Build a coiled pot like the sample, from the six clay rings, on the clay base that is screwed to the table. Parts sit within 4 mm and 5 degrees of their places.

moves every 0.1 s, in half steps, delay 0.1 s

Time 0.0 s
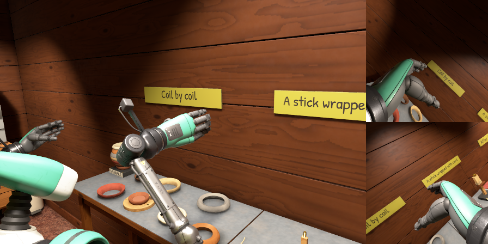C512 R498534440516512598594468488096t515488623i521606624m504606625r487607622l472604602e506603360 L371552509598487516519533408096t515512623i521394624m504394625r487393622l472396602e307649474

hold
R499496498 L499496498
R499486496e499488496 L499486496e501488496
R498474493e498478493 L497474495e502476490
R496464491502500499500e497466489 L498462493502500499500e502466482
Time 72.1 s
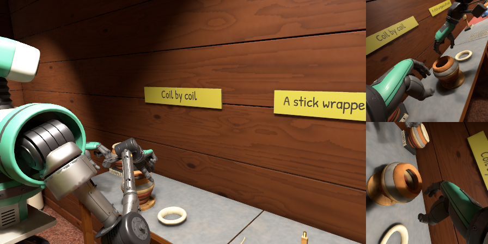C512 R463604505542589519488485598068t515506624i524589626m506588625r490540566l479539559e461595394 L405597531548588498413547486036t515479624i524428626m507428625r490459565l479461559e285586499

R557560438486494497500
R551568445488496497500
R542570457490496498500m500501500
R531566469492496498500
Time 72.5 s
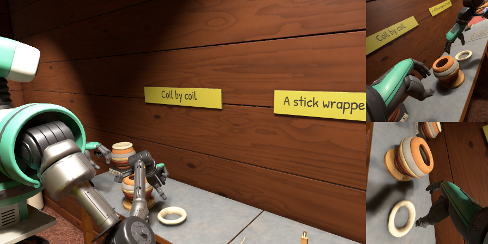C512 R473615493543589513483494598090t515494624i524599625m506599625r490540566l479539559e463590382 L405597531548588498413547486036t515479624i524428626m507428625r490459565l479461559e285586499

R520552478494498499500
R512534486
R506516493
hold
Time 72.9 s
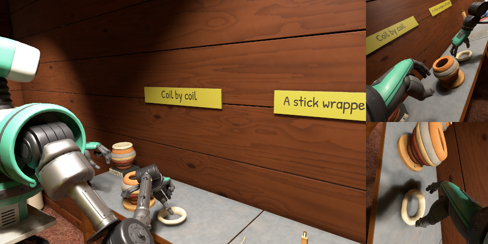C512 R478627487544589510481498598090t515494624i524599625m506599625r490540566l479539559e463587376 L405597531548588498413547486036t515479624i524428626m507428625r490459565l479461559e285586499

R500500500
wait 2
Rt500496499i499505498m500502499r500500501
Rt499486496i499516493m499511496r499500512l500499506
Rt499478490i498520490m499519492r497523541l499506528
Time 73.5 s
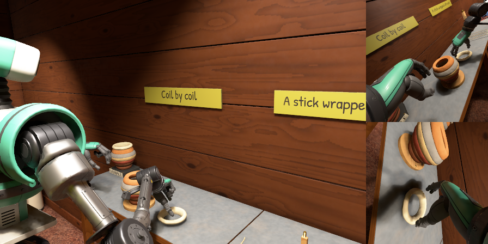C512 R478627487544589510481498598094t515492624i524602625m506600625r490540567l479539560e463588376 L405597531548588498413547486036t515479624i524428626m507428625r490459565l479461559e285586499

Rt503475484i498525484m498527485r495564546l495539545
Rt503483487m498519489r497589523l488577526
Rt500491491m499511492r500570499l491579497
Rt497497496m499505496l494549479
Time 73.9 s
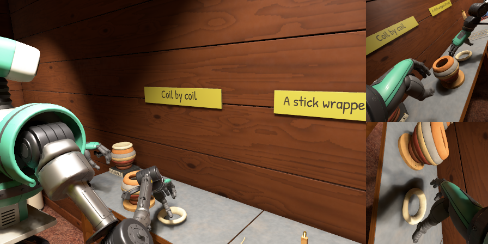C512 R478627487544589510481498598096t517467610i522626610m505625612r486595616l474574606e463588376 L405597531548588498413547486036t515479624i524428626m507428625r490459565l479461559e285586499

Rt498499498r501510494l501517485
R500502500t500502502i500497503m500497503r500498502l503499501
R502512500t501504505i500494505r500496504
R504524499500498500500t500504504m500495504
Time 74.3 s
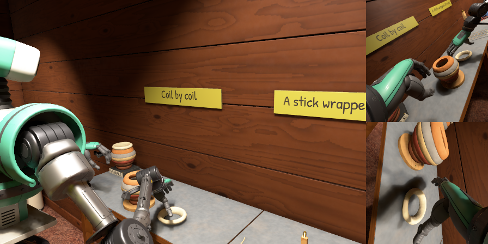C512 R478627487544589510481498598096t515464607i521629608m504629609r487629605l470622587e463588376 L405597531548588498413547486036t515479624i524428626m507428625r490459565l479461559e285586499

R506536500t500504504i500494504m500495504r500496504
R508544502t500504503r500497503
R507540504
R506530501t500501500m500499500
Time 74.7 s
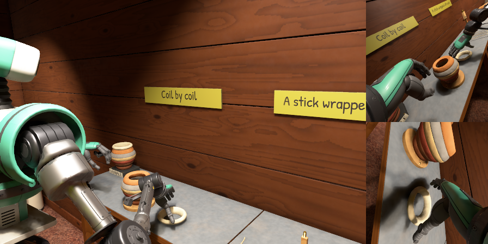C512 R480635488543589510481498598096t515470613i521621614m504622615r487623611l471619590e461589376 L405597531548588498413547486036t515479624i524428626m507428625r490459565l479461559e285586499

R504516501t500504502i500497502m500498500
Rt500501500i500501499m500499500
R500500500t500504502i500499501m500498501
Rt500498499m500500501r500496502l501497503
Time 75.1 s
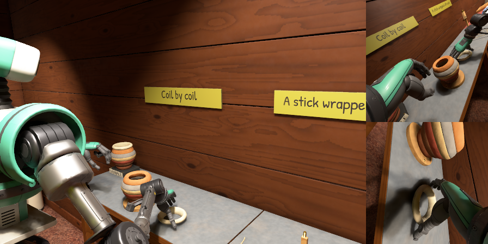C512 R480638488544589511481498598096t515473614i521621614m504621615r487623612l471619590e461590376 L405597531548588498413547486036t515479624i524428626m507428625r490459565l479461559e285586499

Rt500504503i500493505m500494505r500491506l501492507
Rt500507505i500489508m500490508r500487508l501489509
Rt500509506i500489508m500488508r500488507l500489509
Rt500508504i500488506m500488505r500488505l500490507
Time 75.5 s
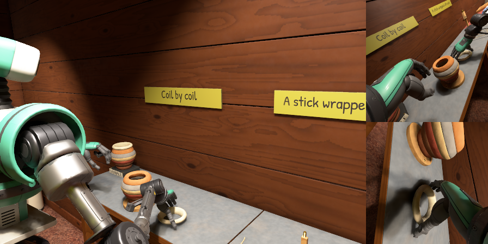C512 R480638488544589511481498598096t515478618i521613620m504614622r487613618l472610598e461590376 L405597531548588498413547486036t515479624i524428626m507428625r490459565l479461559e285586499

Rt500506503i500496501m500487502r500489502l500491506
Rt500497499m500488501r500490501l500491505
Rt499501499i500497501m500502500r500499500l500499500
Rt500510502i500493503m500501500
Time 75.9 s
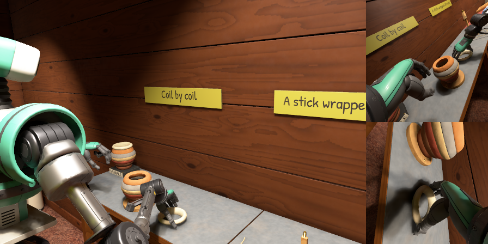C512 R480638488544589511481498598096t515478618i521608623m504604625r488599622l472598606e461590376 L405597531548588498413547486036t515479624i524428626m507428625r490459565l479461559e285586499

Rt500519505i500490504m500501501
Rt500516504m500496500
Ri499485505m500492502r500498500l499502499
R500498500i499483505
R500492500i499482506
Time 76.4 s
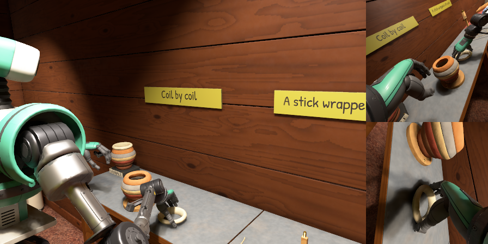C512 R480638488543589511481498598096t516485621i521611622m504607625r488601622l473598606e461589376 L405597531548588498413547486036t515479624i524428626m507428625r490459565l479461559e285586499

R500486500t498511502
R500474500
R500468500
R500470500
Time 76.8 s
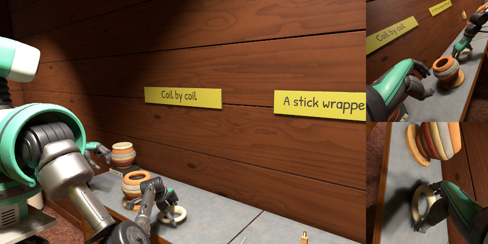C512 R480636488543589511481498598096t516484621i521609623m504607625r488600622l472598606e462589376 L405597531548588498413547486036t515479624i524428626m507428625r490459565l479461559e285586499

R500478500
R500486500
hold
hold
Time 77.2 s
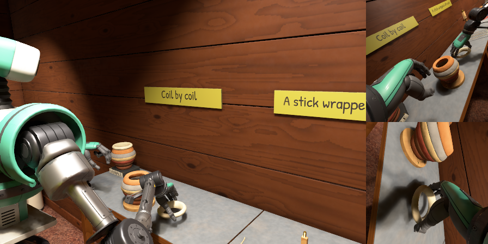C512 R480631488544589511481498598096t516484621i521609623m504607625r488600622l472598606e463588376 L405597531548588498413547486036t515479624i524428626m507428625r490459565l479461559e285586499

R500498500
Rt497512503i500484505m501492501
hold
hold
R495486503
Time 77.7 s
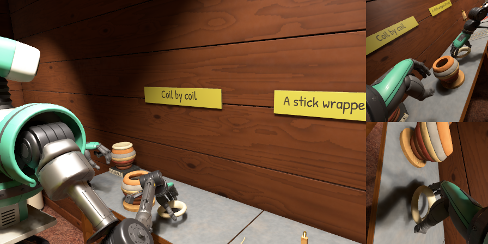C512 R480631488544589511481498598096t514482620i522608623m504606626r488600622l472598605e463588376 L405597531548588498413547486036t515479624i524428626m507428625r490459565l479461559e285586499

R490472508m500494500
R482454516501498502500
R474440520501496504500
R464424528501496504500t500515503i498486504
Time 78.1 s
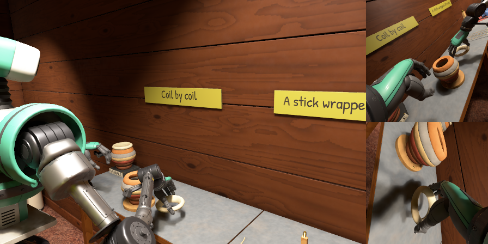C512 R477622491542590512479497598096t514482620i522608623m504606625r488600622l472599605e465587379 L405597531548588498413547486036t515479624i524428626m507428625r490459565l479461559e285586499

R456416536499494504500
R450414543499492504500
R445420548501492504500
R435434554501492502500
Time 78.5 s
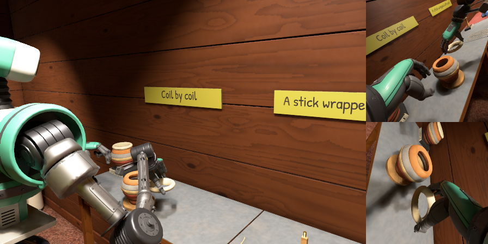C512 R467605500539591514475496597096t515484621i522608623m504606625r488600622l472599605e467589393 L405597531548588498413547486036t515479624i524428626m507428625r490459565l479461559e285586499

R427452560501490502500
R422474565501490502500
R422490565500490500500
R432506557500490500500t500512502
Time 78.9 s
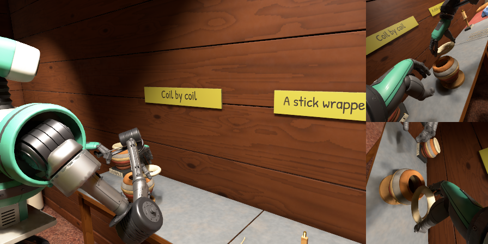C512 R453599512537592516469496595096t515484621i522608623m504606625r488600622l472599605e465591407 L405597531548588498413547486036t515479624i524428626m507428625r490459565l479461559e285586499

R445514548502492500500
R463518532
R479516517502498500500
R490512506
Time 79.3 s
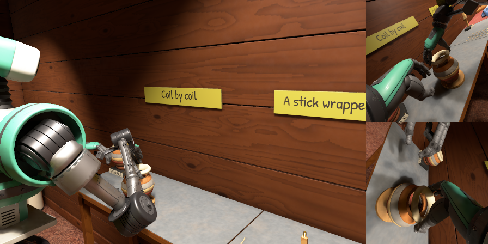C512 R443602521536591518465495594096t516484621i522608623m504606625r488600622l472599605e460593419 L405597531548588498413547486036t515479624i524428626m507428625r490459565l479461559e285586499

R496506501
R498500501
hold
hold
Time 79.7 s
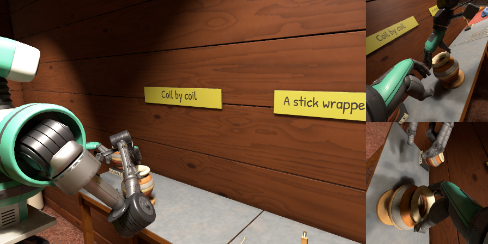C512 R442603522536591519465495593096t516484621i522608623m504606625r488600622l472599605e459593419 L405597531548588498413547486036t515479624i524428626m507428625r490459565l479461559e285586499

Rt498512502m501494501
hold
hold
R500502498
R500506498502500500500
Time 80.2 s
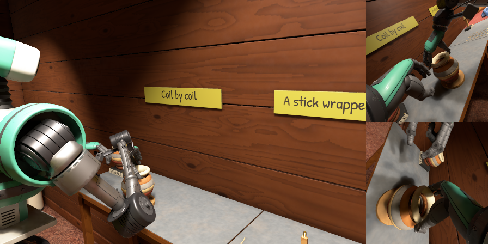C512 R442603522536591519464495593096t516484620i522608623m504606625r488600622l472599605e460593419 L405597531548588498413547486036t515479624i524428626m507428625r490459565l479461559e285586499

R500510498504500501500
R500510498
hold
hold
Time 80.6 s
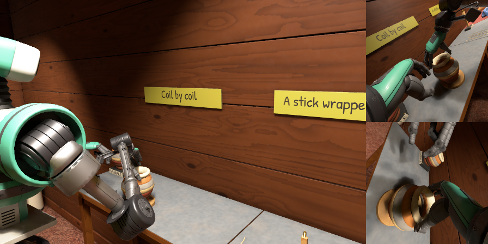C512 R443606522536591520465493593096t516484620i522608623m504606625r488600622l472599605e459594417 L405597531548588498413547486036t515479624i524428626m507428625r490459565l479461559e285586499

hold
R500500500t499506501i499493502m500497500l500501500
Rt500501500i500501500m500500501l500501500
Rt500499500m500501500r500501500
Rt500499499i500502499m500502499r500502500l500501499
Rt500498498i500503498m500502498r500503500l500502499
Rt497498499i500504498m500503498r500504500l500504498
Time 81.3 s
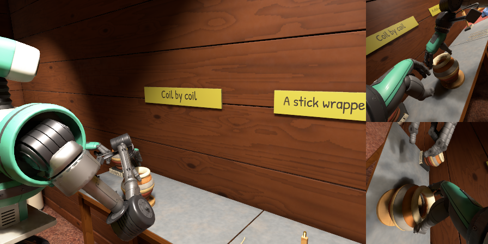C512 R443606522536591520465493593096t516482620i522609623m504607625r488601622l472598606e459594417 L405597531548588498413547486036t515479624i524428626m507428625r490459565l479461559e285586499

Rt504492495i500512492m500511493r500513495l499511494
Rt500487491i500516487m500511493r500519490l500515490
Rt501491494i500512492m500511493l499516487
Rt497497498i500504496
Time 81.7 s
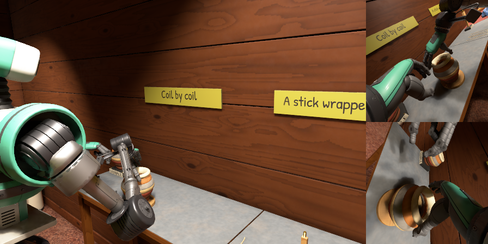C512 R443606522536591520465493593096t517472614i522621615m504618618r487617615l472610598e459594417 L405597531548588498413547486036t515479624i524428626m507428625r490459565l479461559e285586499

Rt500501500i500499501
Rt500502501
hold
hold
R496486499
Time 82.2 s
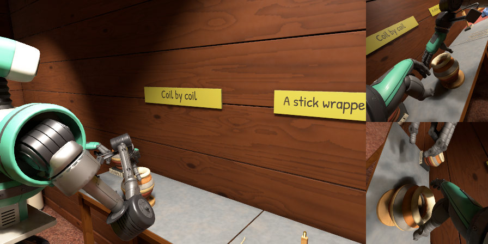C512 R443606522536591520465493593096t515472614i521622614m504622616r487622612l472616593e459594417 L405597531548588498413547486036t515479624i524428626m507428625r490459565l479461559e285586499

R495470497
R498448493
R504434491
R533428486
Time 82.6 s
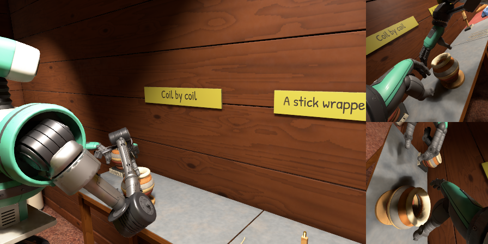C512 R442596521536591520465493593096t515472614i521622614m504622616r487622612l472616593e461592420 L405597531548588498413547486036t515479624i524428626m507428625r490459565l479461559e285586499

R565432481
R584436480
R585438480
R579446481
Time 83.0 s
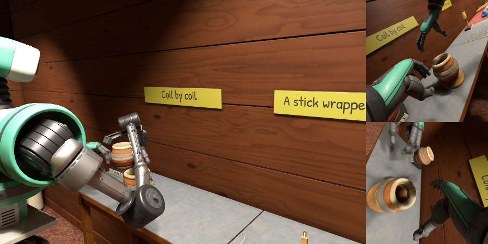C512 R458582516536591520464493593096t515472614i522622614m504622616r487622612l472616593e468586419 L405597531548588498413547486036t515479624i524428626m507428625r490459565l479461559e285586499

R568452484
R550466488
R533478492
R516488496e500500500
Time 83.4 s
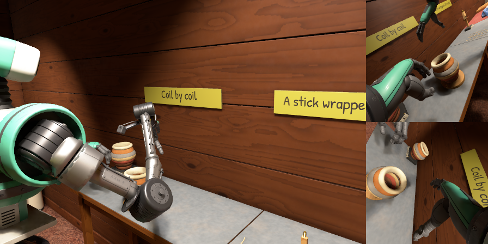C512 R469575513536591520464493593096t515472614i522622614m504622616r487622612l472616593e472582417 L405597531548588498413547486036t515479624i524428626m507428625r490459565l479461559e285586499

hold
hold
R500500500
hold
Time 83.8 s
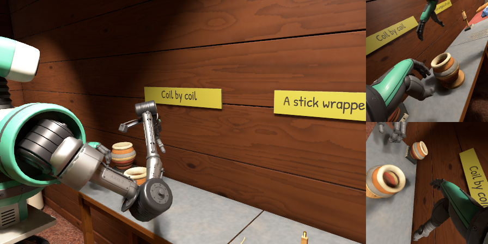C512 R469574513536591520464493593096t515472614i522622614m504622616r487622612l472616593e472582417 L405597531548588498413547486036t515479624i524428626m507428625r490459565l479461559e285586499

hold
hold
hold
hold
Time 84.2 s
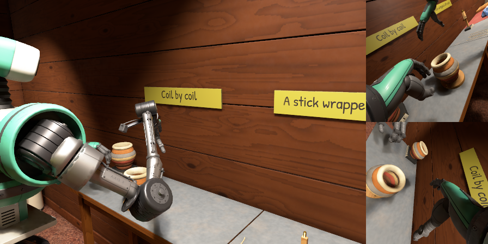C512 R469574513536591520465493593096t515472614i522622614m504622616r487622612l472616593e472582417 L405597531548588498413547486036t515479624i524428626m507428625r490459565l479461559e285586499

hold
hold
hold
hold
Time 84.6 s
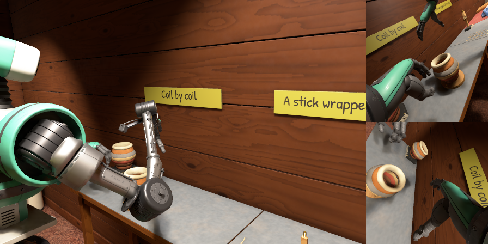C512 R469574513536591520465493593096t515472614i522622614m504622616r487622612l472616593e472582417 L405597531548588498413547486036t515479624i524428626m507428625r490459565l479461559e285586499

done
